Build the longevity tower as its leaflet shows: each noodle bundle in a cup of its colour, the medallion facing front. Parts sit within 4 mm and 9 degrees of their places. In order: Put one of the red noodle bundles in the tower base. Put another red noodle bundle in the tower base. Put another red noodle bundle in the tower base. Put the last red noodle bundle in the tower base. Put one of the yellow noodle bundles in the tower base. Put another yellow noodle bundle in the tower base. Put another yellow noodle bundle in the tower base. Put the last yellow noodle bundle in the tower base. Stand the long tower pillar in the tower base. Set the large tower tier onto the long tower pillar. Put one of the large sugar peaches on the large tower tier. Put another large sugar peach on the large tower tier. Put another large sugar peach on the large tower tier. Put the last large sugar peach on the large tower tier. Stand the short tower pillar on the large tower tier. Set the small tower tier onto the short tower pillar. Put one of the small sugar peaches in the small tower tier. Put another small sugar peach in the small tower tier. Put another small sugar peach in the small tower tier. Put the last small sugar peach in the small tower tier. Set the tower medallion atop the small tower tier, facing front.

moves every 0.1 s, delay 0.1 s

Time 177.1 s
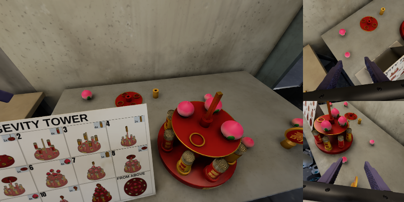C544 R625568314440572535550500586070e635529222 L400555316516589543594500465071e360536232 E500544

B494500476
R501500499 L501499500 B491500459
R502500498 B488501446
L501500501 B486501439
R500499499 B486501436
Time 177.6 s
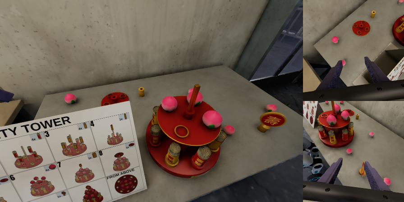C544 R625569314440572535550500586070e635529226 L401555316516589543594500465071e360536230 E500544

B487501439
B488500446
B491500458
B494500474
R499501501 L499500500
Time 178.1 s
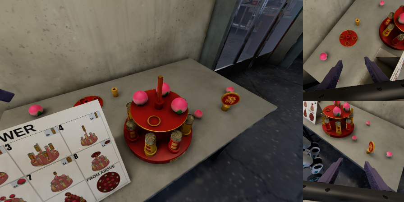C544 R625568314440572535551500586070e635529224 L401555317516589543594500465071e360536232 E500544

R498501502 L498500499
hold
hold
hold
L500487500501499500500
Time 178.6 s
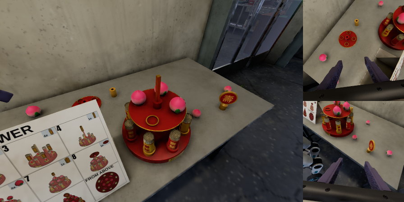C544 R625569314440572535550500586070e635529222 L400555316516589543594500465071e360536232 E500544

L501473501503498499500
L508462504507495498500
L514455506511491497500
L521454508514489496500
L526457509515489496500
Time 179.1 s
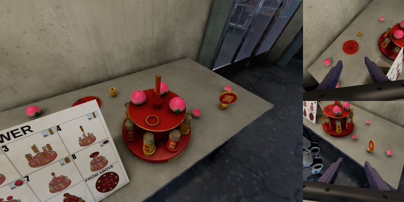C544 R625569314440572535550500586070e635529222 L405536318514582556597501476071e361535239 E500544

L529459510515489497500
L530461510515489498500
L529467509513491499500e512480531
L525475508511493499500
L517489505507495499500
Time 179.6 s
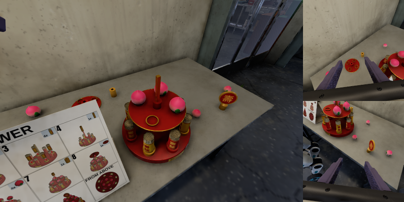C544 R625569314440572535550500586070e635529222 L420515323504563577600500495071e366527255 E500544

L509502503504497500500
L503505501
hold
L500500500
hold
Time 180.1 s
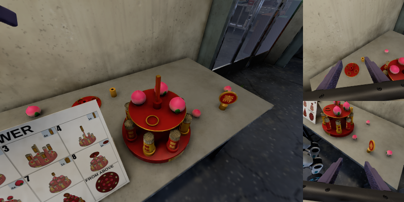C544 R625569314440572535550500586070e635529222 L424515324500559581600500499071e368524259 E500544

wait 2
B500500497
B498500489
B495500476
R501500499 B492500463
L501500500 B490501452
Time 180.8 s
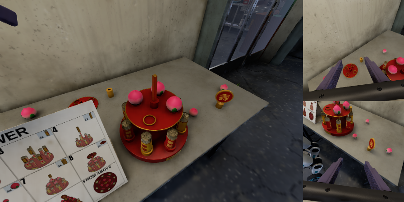C544 R625569314440572535550500586070e636529222 L424515324501559581600500499071e368524259 E500544

R501500499 L501500500 B488501443
L501500500 B486501436
B485501431
R500500499 B485501428
R500500499 B485501426
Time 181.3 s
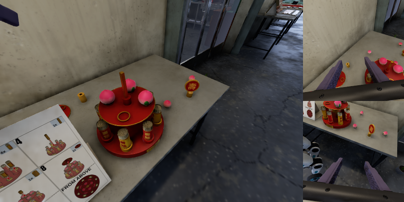C544 R625569314440572535550500586070e635529222 L425515324501559581600500499071e368524260 E500544

B485501428
B486501432
B487500438
B489500446
R499500501 B491501455
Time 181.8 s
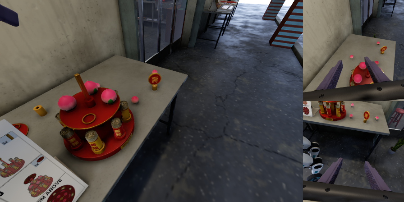C544 R626569313440572535551500586070e635529222 L425515324501559581600500499071e368524260 E500544

L499500500 B493501466
B495500479
L499500500 B498500491
R499501501 L499500500 B506500490
B516499476
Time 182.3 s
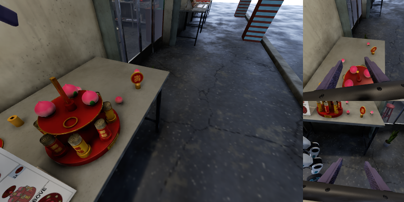C544 R625569314440572535551500586070e635529222 L424515324500559581600500499071e368524260 E500544

R501501502 L501501503 B527499458
L503501503 B534498446
R501500500 B537498441
R500500499 B535498444
B529499454
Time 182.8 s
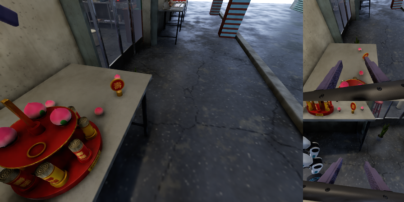C544 R625569314440572535551500586070e635529222 L424515324501559581600500499071e368524259 E500544

B519499470
L499499498
R499499500 B501500504
L499499497 B500500515
B502500525
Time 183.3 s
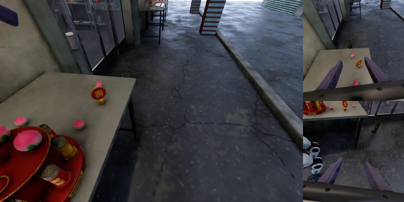C544 R625569314440572535550500586070e635529222 L424515324500559581600500499071e368524260 E500544

R499501501 L499501500 B504500535
B505501544
R499499501 L499500500 B505501552
B506500559
B507500565
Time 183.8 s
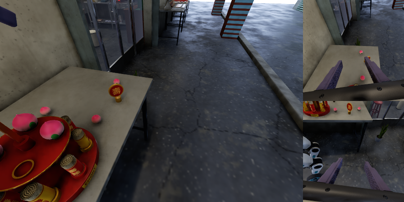C544 R625569314440572535550500586070e635530222 L424515324501559581600500499071e368524259 E500544

L500500500 B507500570
R499500501 B508501574
B508501577
B508501577
B507500577
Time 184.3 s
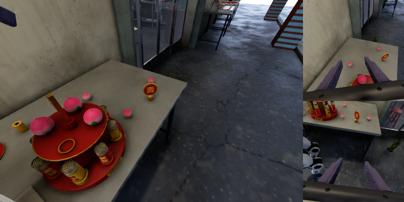C544 R625569314440572535550500586070e636530223 L424515324501559581600500499071e368524259 E500544

B507500575
B507500572
B507501568
B506501562
B506500555
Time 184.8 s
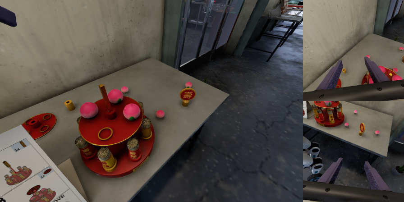C544 R625569314440572535550500586070e635530223 L424515324501559581600500499071e367525259 E500544

R500500499 B505500547
R501500499 B504500538
B503500529
L501500500 B502500520
R501500500 B501500509
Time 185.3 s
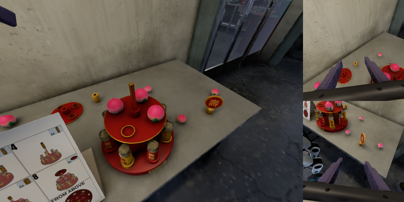C544 R625569314440572535550500586070e636530222 L424515324501559581600500499071e368525259 E500544

R501500499
hold
hold
L500500501
hold
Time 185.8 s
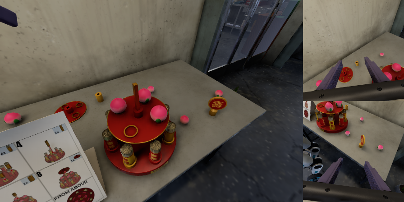C544 R625569314440572535550500586070e635529222 L424515324501559581600500499071e368524259 E500544

hold
hold
B500500503
B500500510
B500500519
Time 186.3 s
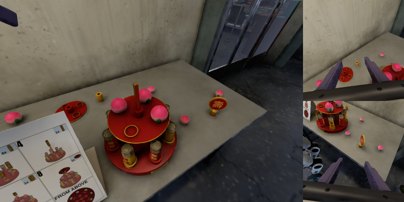C544 R625569314440572535550500586070e635529222 L424515324501559581600500499071e368524260 E500544

B500500529
R499500501 L499500500 B500500538
B500500545
L499500499 B500500552
B500500559
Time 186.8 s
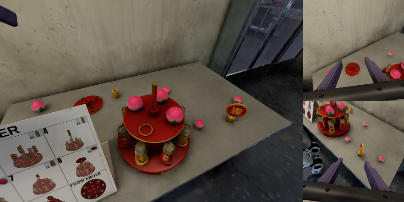C544 R625569314440572535550500586070e636530219 L424515324501559581600500499071e369524262 E500544

B500500565
R499500501 B500500570
B500500574
B500500576
B500500578
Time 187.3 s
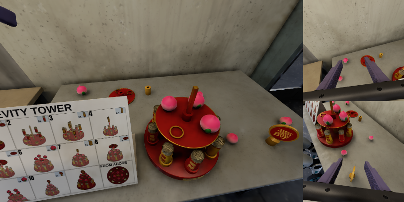C544 R625569314440572535550500586070e636530218 L424515324501559581600500499071e369524263 E500544

B500500579
B500500578
B500500576
B500500574
B500500570
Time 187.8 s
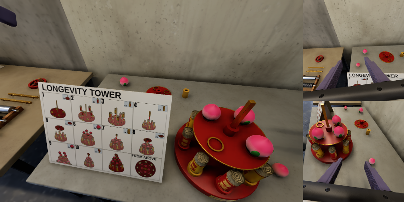C544 R625569314440572535550500586070e636530219 L424515324501559581600500499071e369524263 E500544

B500500565
B500500560
B500500554
B500500546
R501500499 B500500538
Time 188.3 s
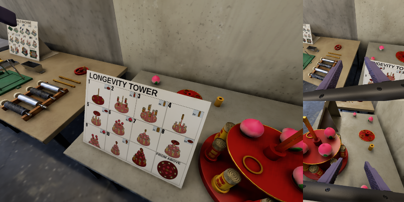C544 R625569314440572535550500586070e636530220 L424515324501559581600500499071e368524261 E500544

B500500530
B500500521
L501500501 B500500512
R501500499
hold
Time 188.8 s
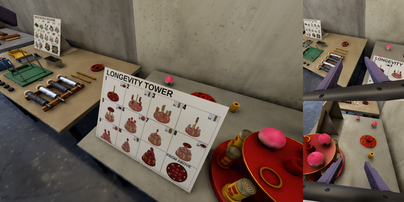C544 R625569314440572535550500586070e636530222 L424515324501559581600500499071e368524259 E500544

hold
L500500500
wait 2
E495499
E474496
E444492
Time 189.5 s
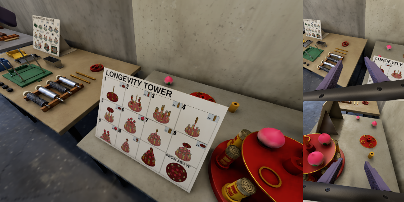C544 R624569315439572534549500587070e636529224 L423515323499559581600500500071e368524257 E499544

E417488
E407487
E419489
E447493
hold
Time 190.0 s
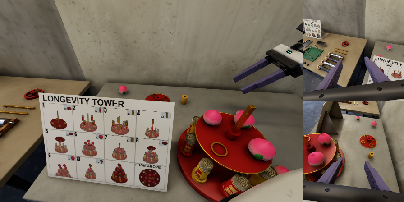C540 R580570359431572507510500600070e628530280 L393516284467559574591500541071e369525202 E475540

hold
hold
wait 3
R500499500
R500495500e500495500 L500495500e500495500
R500487500e500487500 L500487500e500487500
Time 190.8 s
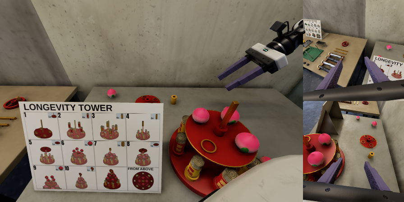C540 R573570363431572503504500600070e625530287 L391516278462559572589500546071e371525194 E472540

R500480500e500481500 L500480500e500480501
R500476500e500479500 L500476500e500477502
R500476500e500478501 L500476500e500477502
R500479500e500478500 L500479500e500479499
R500485500e500480499 L500485500e500483496
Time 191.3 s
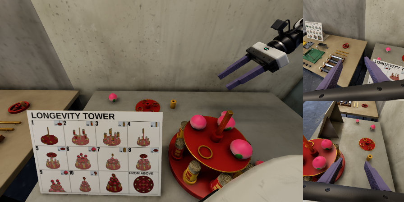C540 R573569363431572503504500600070e625531287 L391515278462559572589500546071e371525195 E472540

Re500488500
hold
hold
hold
hold
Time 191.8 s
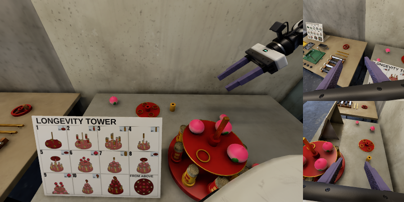C540 R573570363431572502504500600070e625530287 L390516278462559572589500546071e371525194 E472540

hold
B500500495
B500500487
B500500477
R501500500 B500500468
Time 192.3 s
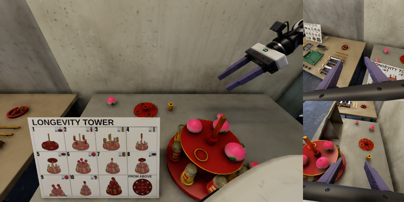C540 R573570363431572503504500600070e624530288 L391516278462559572589500546071e372525193 E472540

L501500501 B500500460
B500500452
R501500499 B500500445
B500500439
B500500433
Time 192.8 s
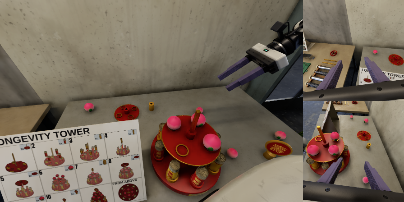C540 R573570363431572503504500600070e623530290 L391516278463559572589500546071e372525191 E472540

B500500429
R501500500 L501499501 B500500425
B500500423
L500500500 B500500421
B500500421
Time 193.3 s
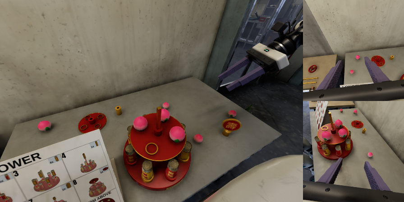C540 R573570363430572503504500600070e623530290 L391516279463559572589500546071e372525191 E472540

B500500422
B500500425
B500500428
B500500432
B500500437
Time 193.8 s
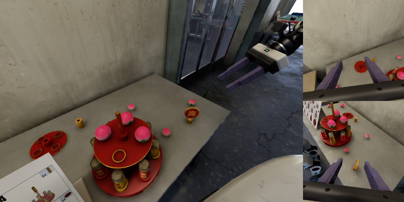C540 R573570363430572503504500600070e623530290 L391516279462559572589500546071e372525191 E472540

R499500500 B500500443
B500500449
B500500457
L500500499 B500500466
R499500500 L499500499 B500500475
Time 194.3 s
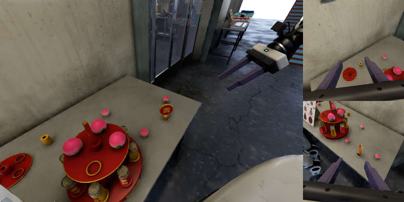C540 R573570363430572503504500600070e624530288 L391516279462559572589500546071e372525193 E472540

L499500499 B500500483
R498500501 L499500499
hold
R500500500
hold
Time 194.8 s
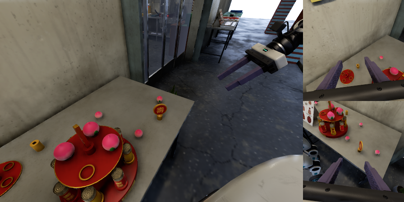C540 R573570364430572503504500600070e625530287 L391516278462559572589500546071e371525194 E472540

hold
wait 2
E506501
E526506
E557514
E589522
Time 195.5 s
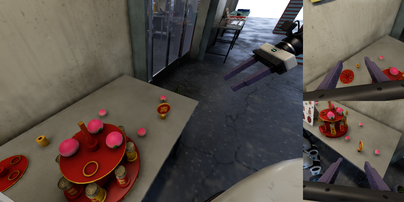C541 R581570359431572507510500599070e628530280 L393516285467559574591500541071e369525202 E475541

E610528
E613529
E599525
E568517
hold
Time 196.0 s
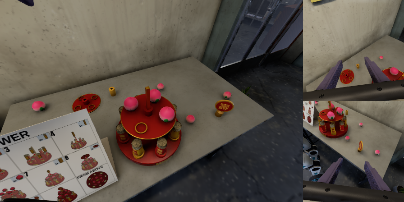C549 R634567298445572542561500579070e633528206 L436514334511559580599500486071e372523276 E507549

hold
hold
hold
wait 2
L500499500
L498492501
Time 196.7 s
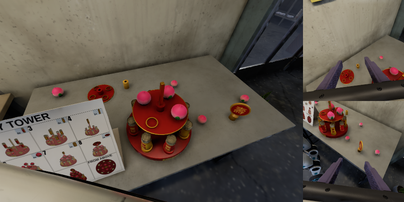C550 R639567287449572547567500574070e630527195 L445513339517559579598500478071e376523287 E512550

L493488504499500500500
L483505509497500501500
L473527515496500501500
L468537517496500501500
L468539516495500501509
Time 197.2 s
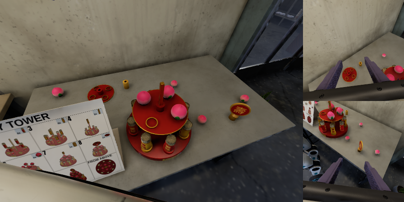C550 R639567287448572547567500574070e630527195 L436518344517563576598500478071e372526283 E512550

L470539516495500501500
L471539516495500501500
L470539516495500501500
L470539516496500501500
L470539516496500501500
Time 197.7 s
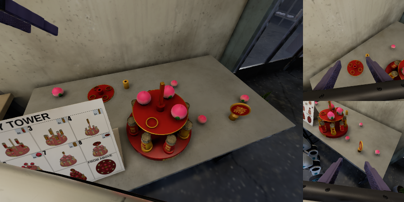C550 R639567287448572547567500574070e630527195 L419540353516570569597500478080e364534264 E512550

L470539515495500501500
L470539515495500501500
L470539516495500501500
L470539516495500501500
L470539516496499502500
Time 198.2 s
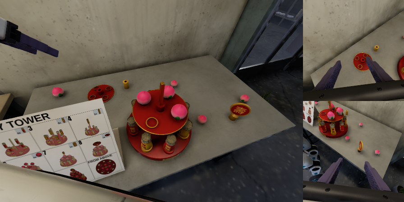C550 R639567287448572547567500574070e630527195 L402562362515577562597499477080e362535256 E512550

L470539516496499502500
L471539516495500501500
L471539516495500501500
L471539516496500501500
L471539515496500501500
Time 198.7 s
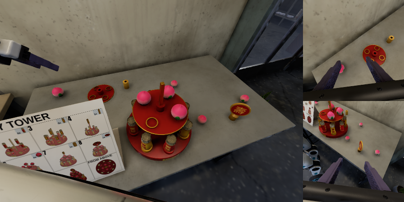C550 R639567287449572547567500574070e630527195 L385585372513583555597500477080e363536260 E512550

L470539515495500502500
L471539516495500502500
L473539515496499502500
L476535513496499502500e509508523
L481530510497500501500e509505522
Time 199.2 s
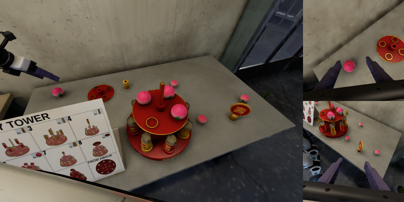C550 R639567287449572547567500574070e630527195 L369607380511588547597500477080e366541272 E512550

L489523507e507507515
L495517503499499501500e504506508
L498510501
hold
hold
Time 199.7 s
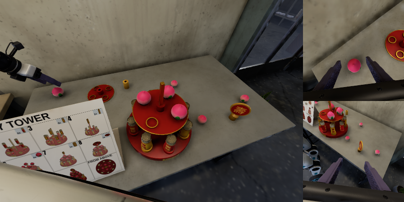C550 R639567287449572547567500574070e630527195 L365616383510589544597500477080e370544280 E512550

hold
L499511500
L499524500500501500500
L499531500
L499531500
